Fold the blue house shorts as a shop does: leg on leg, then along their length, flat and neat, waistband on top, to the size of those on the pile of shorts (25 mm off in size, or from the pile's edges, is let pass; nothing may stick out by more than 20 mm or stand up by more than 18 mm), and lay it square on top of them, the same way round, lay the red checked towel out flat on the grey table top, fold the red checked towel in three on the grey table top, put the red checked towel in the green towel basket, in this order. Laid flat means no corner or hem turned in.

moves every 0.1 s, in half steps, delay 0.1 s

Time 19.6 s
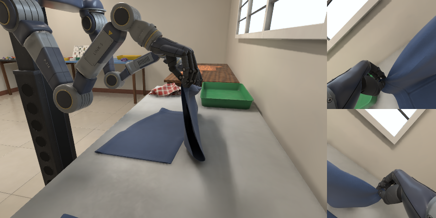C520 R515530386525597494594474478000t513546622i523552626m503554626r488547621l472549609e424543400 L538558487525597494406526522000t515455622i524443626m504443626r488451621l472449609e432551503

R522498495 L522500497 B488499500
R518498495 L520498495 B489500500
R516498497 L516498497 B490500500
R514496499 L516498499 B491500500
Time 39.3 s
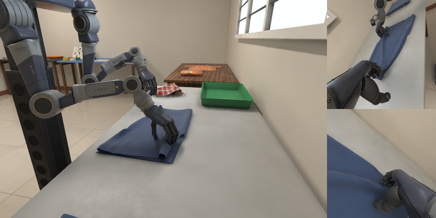C520 R498592418500600500595500469050t515516625i521579625m504583625r488578622l473580609e396553411 L474572510506600504447500585057t515489625i521417625m504417625r488417621l472415610e394556519

Ri500497500m500497500r500496500l500497500
Rl500497500
Rm500498500r500497500l500497500
Rm500498500
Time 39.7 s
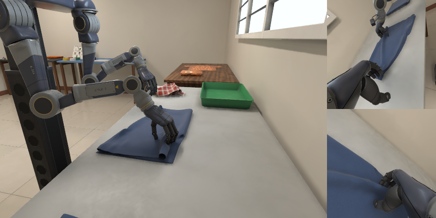C520 R498592418500600500595500469046t516517625i521576625m504579625r488573622l473575609e396553411 L474572510506600504447500585057t515489625i521417625m504417625r488417621l472415610e394556519

R498502500
R498504500500500498500l500499500
R498504500500500496500r500499500
R496504500t500501500
R496506500498500498500m500499500
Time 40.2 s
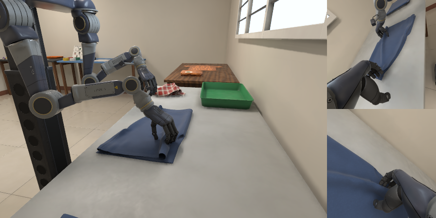C520 R498592418502600500595498469046t515516625i521576625m504579625r488572622l472574609e396553411 L474572510506600504447500585057t515489625i521417625m504417625r488417621l472415610e394556519

Rl500499500
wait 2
Rt500501500l500501500
Rt500494501i500506501m499506501r499508501l500507501
Rt500486501i500516501m499514501r499519501l500516500
Rt500481500i500520500m500518500r500519501l500522497
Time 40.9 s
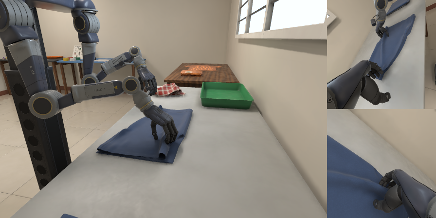C520 R498592418502600499595497469050t515515625i521579626m504581626r488575622l472577610e396553411 L474572510506600504447500585057t515489625i521417625m504417625r488417621l472415610e394556519

Rt500482499i500517499m500515499r500516499
Rt500483498i501515498r500510499
Rt500487498i501513498m500502500r500506499l500503499
Rt500490498i501505499
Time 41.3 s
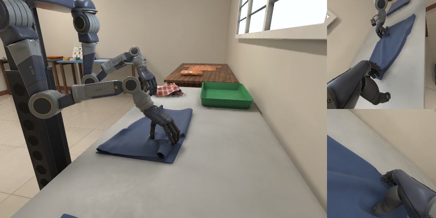C520 R498592417502600499595497469086t515497625i521599625m504598625r487596622l472597606e396553411 L474572510506600504447500585057t515489625i521417625m504417625r488417621l472415610e394556519

Rt500499499i500498500r500497499l500498501
Rt500509501i500493501m500498500l500497501
Rt501517502i499491502m500497500
Rt501518502i499491501m500496500r500498500l500498501
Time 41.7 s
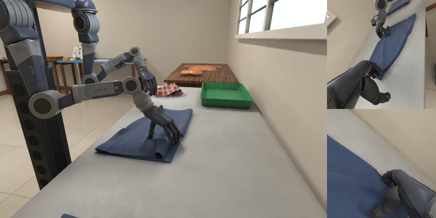C520 R498592418502600499595498469087t515495624i521597625m504597625r487594621l472594607e395553411 L474572510506600504447500585057t515489625i521417625m504417625r488417621l472415610e394556519

Rt501512501i500496500r500498500
Rt501505501r500497500l500498501
Rt501502500i500502500l500499500
Rt500497500i500505500m500504500r500504501l500503499
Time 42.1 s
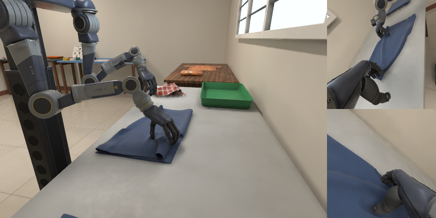C520 R498592418502600499595498469074t515503625i521591626m504593626r487591621l472593608e396553411 L474572510506600504447500585057t515489625i521417625m504417625r488417621l472415610e394556519

Rt500490499i500509500m500508500r500508501l500508497
Rt500488499m500510500r500513500l500510495
Rt501488498i500507499
Rt501491498l499506497
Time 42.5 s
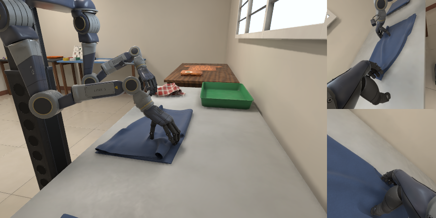C520 R498592418502600499595498469093t514494625i521601626m504602626r487601622l473598606e396553411 L474572510506600504447500585057t515489625i521417625m504417625r488417621l472415610e394556519

Rt501493498
hold
Rt501497499l500502499
hold
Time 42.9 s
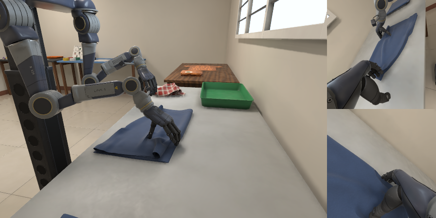C520 R498593417502600499595498469096t515487623i521603625m504604626r487604621l472603603e395553411 L474572510506600504447500585057t515489625i521417625m504417625r488417621l472415610e394556519

Rt501499500
Rt501500500
hold
Rt501501500
R496498500
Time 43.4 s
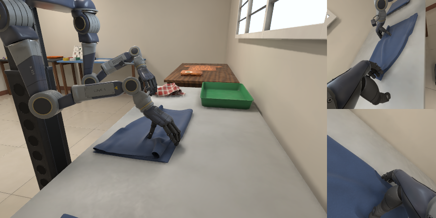C520 R498593417502600499595497469096t515488623i521603625m504604626r487604621l472603603e395553411 L474572510506600504447500585057t515489625i521417625m504417625r488417621l472415610e394556519

R496490500502500500500t500501501
R498482500502500502500
R500474498
R498470494500500502500
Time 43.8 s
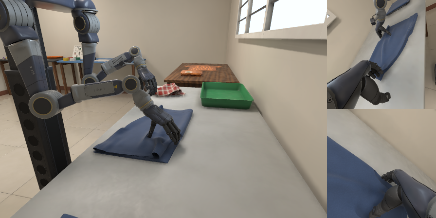C520 R498590417501600500595499469096t515489623i521603625m504604626r487604621l472603603e396553411 L474572510506600504447500585057t515489625i521417625m504417625r488417621l472415610e394556519

R493470488
R491470482
R485474475
R480476469
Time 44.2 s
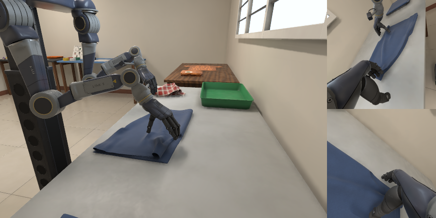C520 R497584414500600500595500469096t515489623i521603625m504604626r487604621l472603603e396553410 L474572510506600504447500585057t515489625i521417625m504417625r488417621l472415610e394556519

R478478465
R476482465
R478486467
R482490473
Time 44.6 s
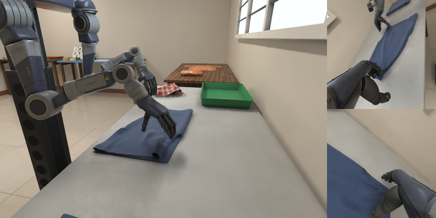C520 R492579407501600500595499469096t515489623i521603625m504604626r487604621l472603603e392554410 L474572510506600504447500585057t515489625i521417625m504417625r488417621l472415610e394556519

R489496487
R496498496
hold
hold
R490500497t500510501i500496500m500495500r500494500l500496502
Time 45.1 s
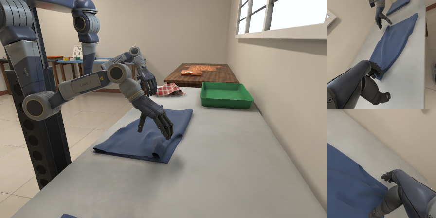C520 R490578404500600500595500469096t515489623i521603625m504604626r487604621l472603603e392554410 L474572510506600504447500585057t515489625i521417625m504417625r488417621l472415610e394556519

R481500491500498498500t500516501i500489500m500489500r500488500l500491504
R477502489500498494500t500515501m500489500r500488500l500492504
R475506489498498494500t500512500m500489500r500488500l500495503
R475510487498498494500t500513500i500493499m500488500r500488500l500491503
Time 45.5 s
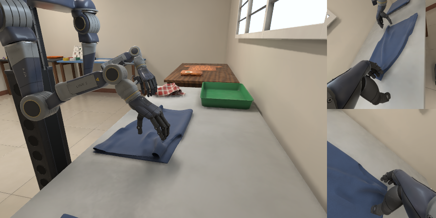C520 R487579402503600499595497470073t515504624i521591626m504593626r487593621l472595607e386556412 L474572510506600504447500585057t515489625i521417625m504417625r488417621l472415610e394556519

R477512489498498494500t500513500i500489500m500488500r500488500l501491502
R479514491498496494500t500512500i500488500m500488500r500488500l500487501
R482518493498496494500t500510500i500488500m500488500r500488500l500487500
R486522497t500509500i500488500m500487500r500488500l500489500
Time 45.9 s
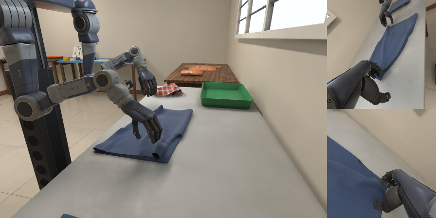C520 R482582400507600498596492472046t515518625i521580625m504579626r487578622l472582609e378556415 L474572510506600504447500585057t515489625i521417625m504417625r488417621l472415610e394556519

R488524499500500496500t500509500i500488500m500488500r500489500l500488500
R490526499t500502500i500493500m500494500r500495500l500495500
R492528500500500498500t500503500i500495500m500496500r500497500l500495500
R494528500498500498500t500503499m500498499l500497500
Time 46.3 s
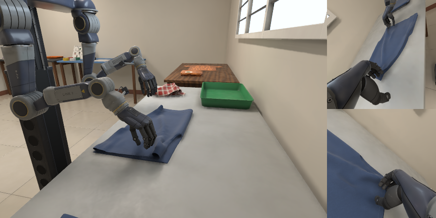C520 R480588399510600497596490473026t515526625i521568625m504566626r487566622l472570609e374556417 L474572510506600504447500585057t515489625i521417625m504417625r488417621l472415610e394556519

R496524500498500498500t500510498i500495499m500496499
R498512500500500498500t500502499i500498499m500499499r500497500l500496500
Rt500507499i500496499m500498500r500494500l500494500
Rt500498500i500501500m500501500r500495500
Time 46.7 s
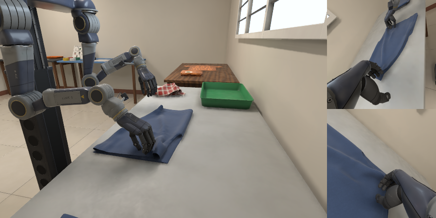C520 R480592399511599497596489473017t515532623i521564625m504564625r487564622l472566609e373556418 L474572510506600504447500585057t515489625i521417625m504417625r488417621l472415610e394556519

Rt500503500i500498500m500499500r500496500
Rt500503499i500498500m500498500l501498500
Rt500503500i500498500m500498500
R504500498t500499501i500502501m500502501r500503501l500502501
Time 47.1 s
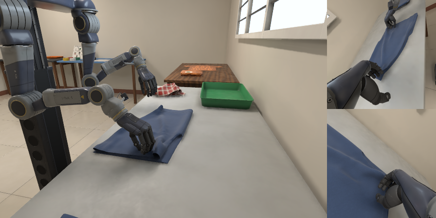C520 R480592399511599497596489473013t515534623i521562625m504562625r487559622l472561609e373556418 L474572510506600504447500585057t515489625i521417625m504417625r488417621l472415610e394556519

R516500495502500504500t499482504i500518504m500518503r499519504l498517502
R526502493502500508500t500464502i500534502m500530503r500534502l498529499
R530504492500500508500t500459499i500537499m500534501r500540499l500532495
R526506493502500506500t500460494i500526496m500523499r501528497l501526492
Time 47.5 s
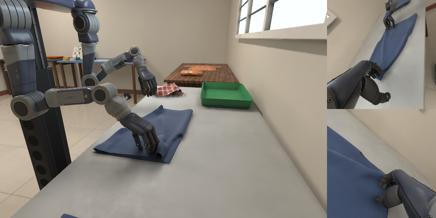C520 R484591398507600498596492473054t515515627i521586628m504584628r487584625l470583611e380556414 L474572510506600504447500585057t515489625i521417625m504417625r488417621l472415610e394556519

R522506493502500504500t501469492i500515496m500517497r501516497l502514494
R520504493t501478492i500508498m500513497l501508496
R518500495500500502500t500487494i500503499m500507498r500503499 L498498500
R514498497t500494497i500499500m500502499
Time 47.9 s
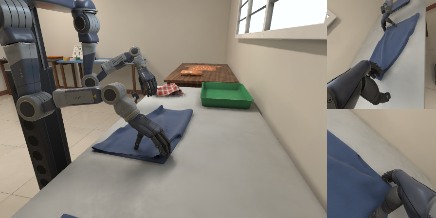C520 R490592397504600499596496472096t516478619i521607624m504607625r488606622l472603603e386555411 L474572510506600504447500585057t515489625i521417625m504417625r488417621l472415610e394556519

Rt499507503m500499500
Rt500512506
Rt500512505
hold
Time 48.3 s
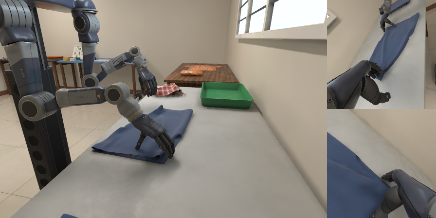C520 R491592396503600499596496473096t515483621i521601626m504607625r488607622l472604602e387555411 L474572510506600504447500585057t515489625i521417625m504417625r488417621l472415610e394556519

Rt500505502
hold
R500494500t500503501 L498500500
R500474502500498502500t500503501e507498488 L496500500500504498500
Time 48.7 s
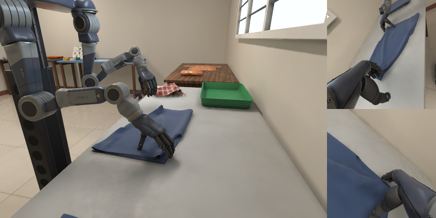C520 R491592396503600499596496472096t515488623i521601626m504607625r488607622l472604602e387555411 L474572510506600504447500585057t515489625i521417625m504417625r488417621l472415610e394556519

R498458506500496502500 L494500500500508498500
R495456510500492502500t500499500 L492500502500508500500
R491460521502486502500 L492500502500510500500
R488462535502484502500 L492500502502512498500
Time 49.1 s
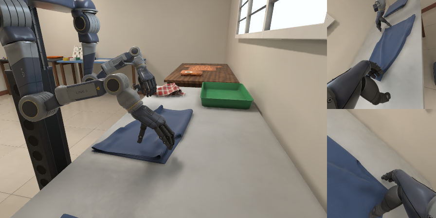C520 R490583399502600500598498479096t515488623i521601626m504607625r488607622l472604602e389555409 L473572510506600503453500588057t515489625i521417625m504417625r488417621l472415610e395556519

R485464547500482502500 L492500502502512498500
R479468557500480502500 L490500501500512500500
R478474563500480502500 L490500501500512500500
R482480563500478502500 L490500503500514498500
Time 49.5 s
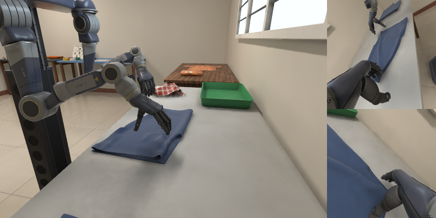C520 R486576411501600500600499493096t515488623i521601626m504607625r488607622l472604602e388555410 L471573511508600503461500592057t515489625i521417625m504417625r488417621l472415610e396556518

R484486563498478502500 L490500503500514498500
R485490561498478500500 L490500503500514498500
R487492561498478500500 L490500503500514500500
R487492561498478500500 L490500501500512500500
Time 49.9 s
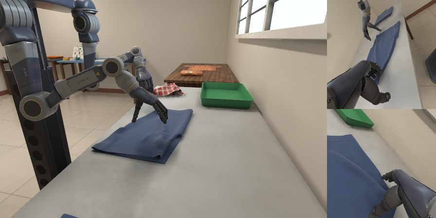C520 R483574425500600498599500510096t515488623i521601626m504607625r488607622l472604602e388555410 L469573511509600502472500596057t515489625i521417625m504417625r488417621l472415610e397556518

R489494559498478498500 L490502501500512500500
R491496557498478498500 L490502503502512498500
R491496555498480500500 L492500502502512498500
R493496550498482500500 L492500500500512500500
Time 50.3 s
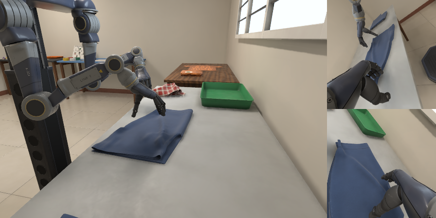C520 R482573438501600496596500527096t515488623i521601626m504607625r488607622l472604602e390555411 L468573512510599502481500598057t515489625i521417625m504417625r488417621l472415610e397556518

R495498546498484500500 L492500500500510500500
R496498540500486500500 L494500502500508500500
R496498530500490500500 L494500502500506500500
R497498516
